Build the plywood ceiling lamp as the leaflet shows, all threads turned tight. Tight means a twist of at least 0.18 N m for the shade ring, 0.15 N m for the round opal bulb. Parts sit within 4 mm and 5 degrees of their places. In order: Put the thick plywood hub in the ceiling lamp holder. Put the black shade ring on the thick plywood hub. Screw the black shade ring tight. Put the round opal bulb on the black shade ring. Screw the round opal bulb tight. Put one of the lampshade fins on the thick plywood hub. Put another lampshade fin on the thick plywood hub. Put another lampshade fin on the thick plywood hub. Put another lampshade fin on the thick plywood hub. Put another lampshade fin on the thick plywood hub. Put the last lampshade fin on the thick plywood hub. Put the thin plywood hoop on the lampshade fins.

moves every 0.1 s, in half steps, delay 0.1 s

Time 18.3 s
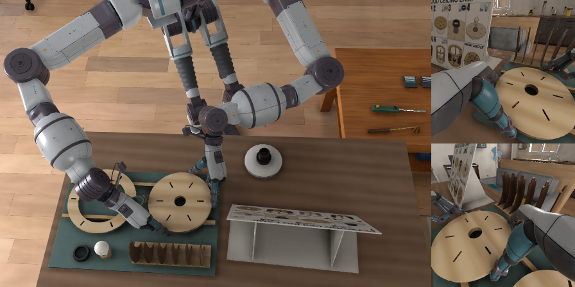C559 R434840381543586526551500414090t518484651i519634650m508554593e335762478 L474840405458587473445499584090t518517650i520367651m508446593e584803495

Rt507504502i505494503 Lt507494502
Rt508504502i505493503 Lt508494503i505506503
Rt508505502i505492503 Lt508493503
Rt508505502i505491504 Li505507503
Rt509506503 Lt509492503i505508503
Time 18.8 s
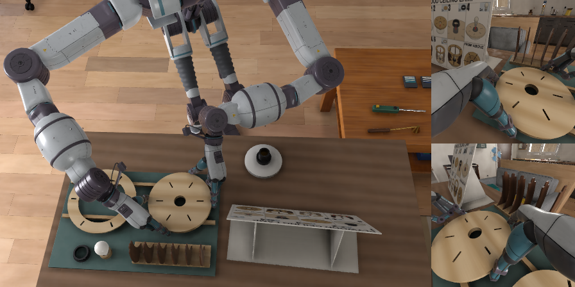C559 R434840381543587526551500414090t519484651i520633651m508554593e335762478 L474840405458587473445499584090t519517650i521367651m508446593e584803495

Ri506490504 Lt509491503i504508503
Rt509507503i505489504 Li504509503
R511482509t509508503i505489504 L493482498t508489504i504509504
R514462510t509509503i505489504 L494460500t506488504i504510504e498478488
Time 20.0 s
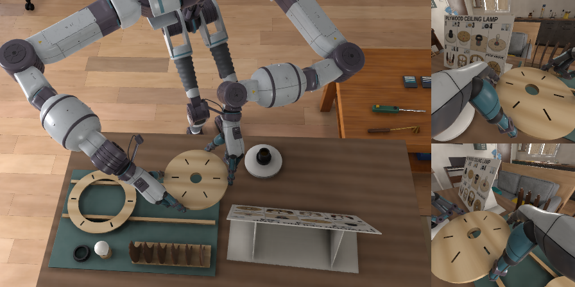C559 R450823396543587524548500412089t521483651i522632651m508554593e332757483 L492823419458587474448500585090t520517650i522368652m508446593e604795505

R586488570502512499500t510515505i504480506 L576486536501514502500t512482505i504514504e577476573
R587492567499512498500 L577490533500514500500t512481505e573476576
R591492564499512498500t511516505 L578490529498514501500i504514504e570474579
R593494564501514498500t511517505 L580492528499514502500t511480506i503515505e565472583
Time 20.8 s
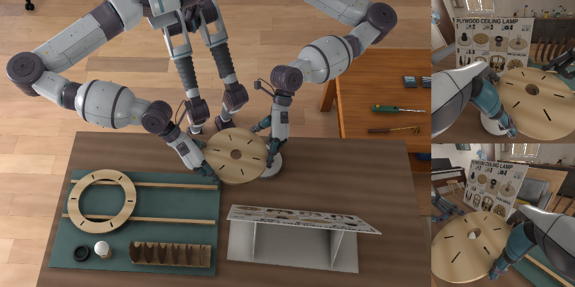C559 R483820420547587515529500404089t521484651i522632652m508554593e340764472 L529821434453587484467499594089t519517650i521369652m508446593e635783541

R593500543500512500500 L574498511499512502500i504516505e531470568
R583504538502510499500 L563502508501512502500t513477506i504517505
R564506526501506498500t511520505 L545506505t514476506
R548510519501502498500 L526510503498504501500i504518505
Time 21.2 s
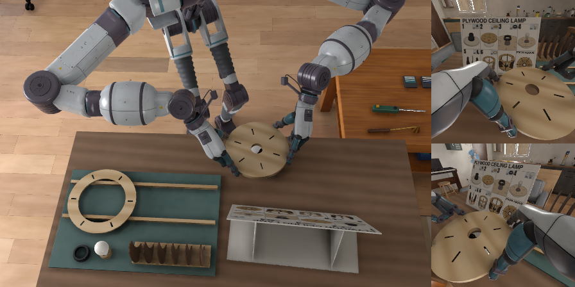C559 R502821428549587510519500402088t521484651i522632652m508554593e355773458 L549821437452587490477499597089t520516651i521369652m508446593e643776559

R531506512 L506506500t514475506i504518505
R519502509500500500500t511520505 L494500500
Lt513474506i504519505
R511498507 Lt513473506
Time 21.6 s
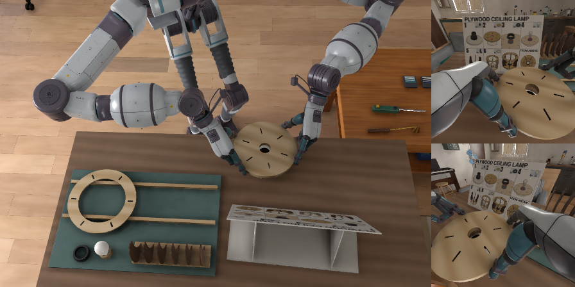C559 R505822429549587509518500402088t521485651i521633652m508554593e359776456 L552822438451587490479500598089t520516651i521369652m508446593e644775561

Rt512521506 Li504520505
Li504519505
Lt513473506
Lt514472506
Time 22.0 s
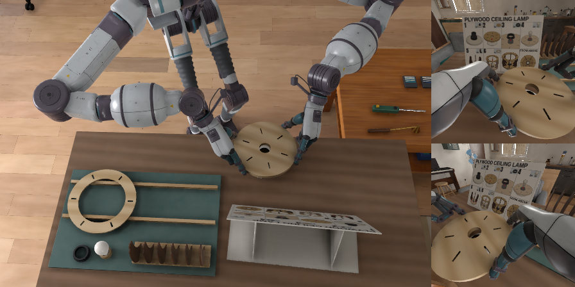C559 R505822429549587509518500402087t521486652i522633651m508554593e358776456 L552823438451587490479500598088t520515651i521368652m508446593e644775561

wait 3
Lt514472506
Lt514471506
hold
hold
Rt513519505
hold
hold
Li505520506
Rt513519504
hold
Rt512519504 Li504521506
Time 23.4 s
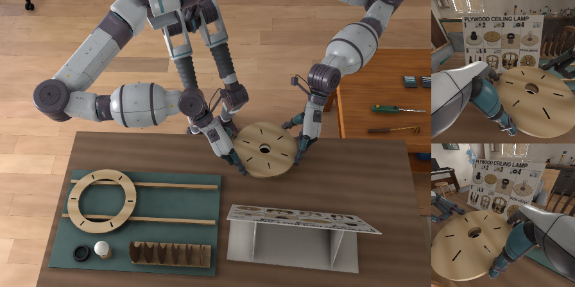C559 R505822429549587509518500402087t522487652i522633651m508554593e358775456 L552823438451587490479499598087t520514652i522367651m508446593e644775561

Rt512519504
hold
hold
hold
Lt513473506
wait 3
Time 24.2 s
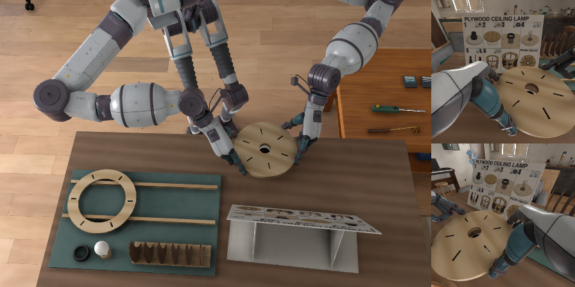C559 R505822429549587508518500402087t522486652i522633651m508554593e358776456 L552823438451587490479499598087t520513652i522367651m508446593e644775561

Lt514474506
Lt514475506i503521506
hold
Lt515476505
hold
Rt511519505
hold
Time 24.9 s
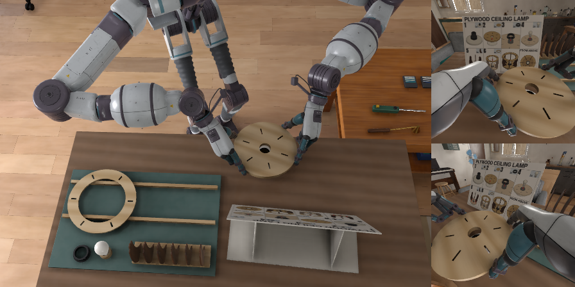C559 R505822429549587509518500402087t522486652i521633651m508554593e358775456 L552822438451587490479499598088t520514652i521367651m508446593e644775561

R512500507t511518505 L487502500t515475505
R512510511 L486512502
R510522514 L485520505
R510524512 L485520505501498502500
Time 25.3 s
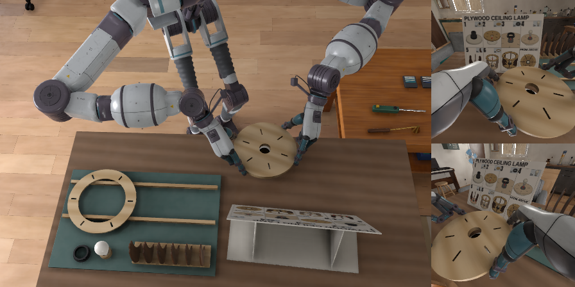C559 R505825430549587509518500402087t521486652i521633651m508554593e358777457 L552825438452587490479500598088t520514652i521367651m508446593e644777561

R511516509t512518505 L485516500
R512512507 L487512498
R512510507t512517505 L487510498
R512506507 Lt514475505
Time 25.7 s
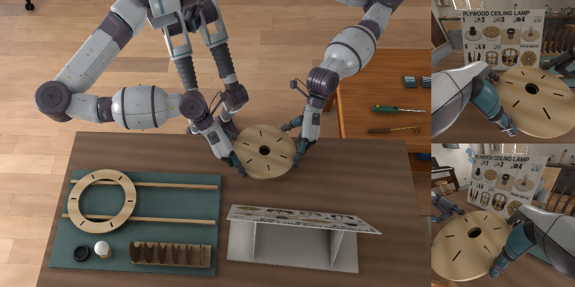C559 R505828430549587509518500402087t521486652i521633651m508554593e358778457 L552828439451587490479499598088t520514652i521367651m508446593e644778562

hold
hold
Rt512516504
Rt511516504
Lt514476506
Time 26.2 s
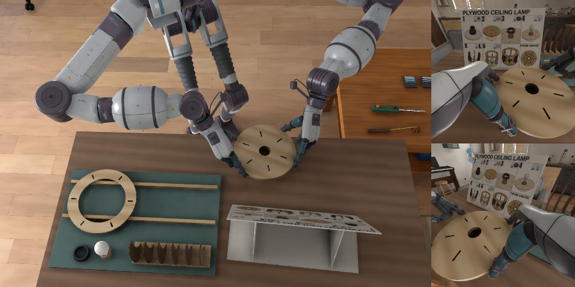C559 R505828430549587509518500402087t522486652i521633651m508554593e358778457 L552829439451587491479499598088t520514651i521367651m508446593e644778562

Rt511516504 Lt514477505
Lt514477505
R511500507 L485498500
R511508507 L485506498
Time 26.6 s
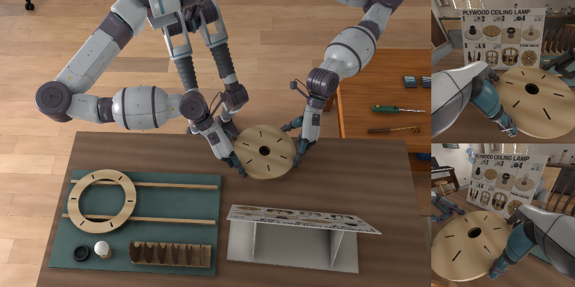C559 R505828430549587509518500402087t522486652i521633651m508554593e358778457 L552829439451587491479499598088t520515651i521368652m508446593e644778562

R512516507 L485514498
R512522505 L485520498t513478505i504520505
R512522505 L487520498e496510493
R512522505 L485520498t513479505e495510491
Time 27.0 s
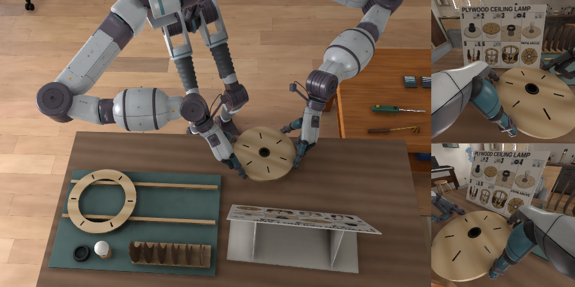C559 R505833430548587509518500402087t521486652i521633651m508554593e359780457 L552833438451587490479499598088t520515651i521368652m508446593e643780562

R510518505t511517505 L487516498
R497510505e497498503 L498510501t513479505
R485502500e482486510 L511504503t513480505
R479498498 L521500506t511481505
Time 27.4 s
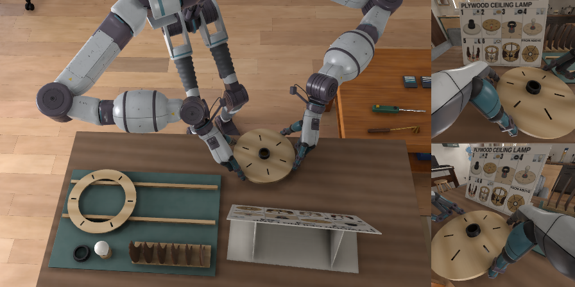C559 R504835430549587509518500402083t525488653i522629653m508554593e358781458 L553835438451587490479499598085t523514652i523372653m508446593e643780562

R479500500t506513503 L521500506t507485503
R487500500t503509502 L511500503t504491502i501511503
R496498499t500503500i501494501 L504500499t502498500
Rt497498499i500497500 Lt500503499i499503501
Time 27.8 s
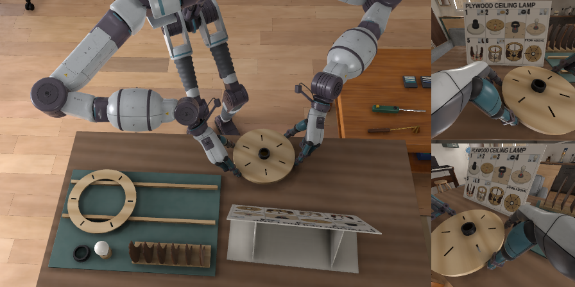C559 R500835430549587509518500402065t530499656i525616657m508554593e354778461 L557836440451587490479499598064t528500655i525387657m508446593e644779565

Rt496495499i500499500 Lt499504499i499498499
Rt495492498i499501500 Lt498504499i499494498
Rt495490498i499502500 Lt498503499i499491498
R500500500t495492497i498502499 Lt496506499i498487497
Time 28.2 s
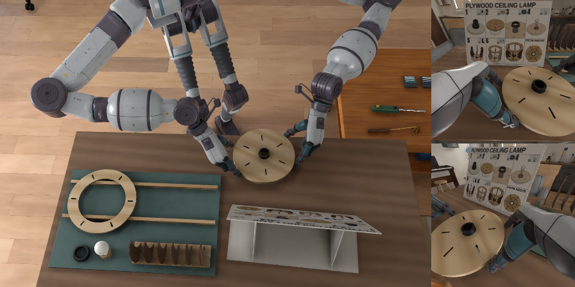C559 R500835430549587510518501402071t525494654i524616656m508554593e354778461 L557835439451587490479499598069t527505654i524385656m508446593e644779565

Rt497494498i499502499 Lt495508498i498488497
R500494500i498510497 L500494500t496507498
R500478500i499512497 L500476500i500496499
R499458498 L498460501
